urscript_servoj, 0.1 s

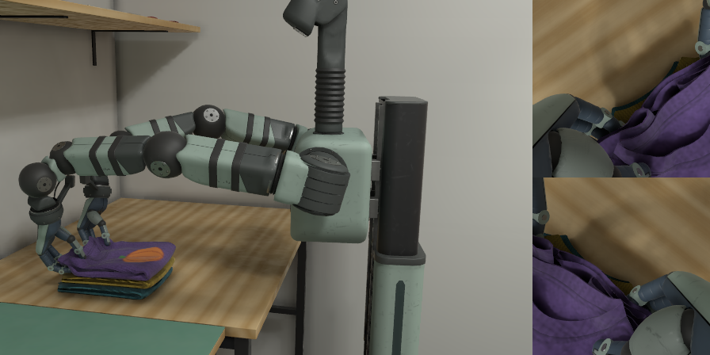R joints 109 -10 39 44 38 -58 5, 573 35 65, -59 37 -71, 75 -8 -66, 16, tips 12 25 105, 18 53 105, 3 53 105, -11 53 102. L joints 104 1 31 30 57 -71 -42, 588 147 69, -66 -24 -71, -75 8 66, 18, tips 13 -24 104, 17 -55 106, 3 -54 105, -10 -54 102. Torso joints 595. Base. Camera 81 1280 497, 9 -98 -20, -100 -9 2
servoj([1.9079, -0.1683, 0.6757, 0.7710, 0.6627, -1.0088, 0.0834]) # right
rq_move(205) # right
set_thumb([0.012, 0.025, 0.105]) # right
set_index([0.018, 0.053, 0.105]) # right
set_middle([0.003, 0.053, 0.105]) # right
set_ring([-0.011, 0.053, 0.102]) # right
servoj([1.8217, 0.0257, 0.5455, 0.5228, 0.9979, -1.2336, -0.7374]) # left
rq_move(197) # left
set_thumb([0.013, -0.024, 0.104]) # left
set_index([0.017, -0.055, 0.106]) # left
set_middle([0.003, -0.054, 0.105]) # left
set_ring([-0.010, -0.054, 0.102]) # left
set_torso([0.595])
set_base([0.000, 0.000, 0.0000])

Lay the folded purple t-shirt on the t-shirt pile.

servoj([1.9202, -0.1615, 0.6855, 0.7953, 0.6678, -0.9752, 0.0811]) # right
rq_move(189) # right
set_thumb([0.012, 0.021, 0.105]) # right
set_index([0.018, 0.057, 0.105]) # right
set_middle([0.003, 0.057, 0.105]) # right
set_ring([-0.011, 0.058, 0.102]) # right
servoj([1.8318, 0.0467, 0.6146, 0.5446, 1.0443, -1.1585, -0.7771]) # left
rq_move(179) # left
set_thumb([0.013, -0.020, 0.104]) # left
set_index([0.017, -0.059, 0.106]) # left
set_middle([0.003, -0.059, 0.105]) # left
set_ring([-0.010, -0.059, 0.102]) # left
set_base([0.000, 0.000, -0.0001])
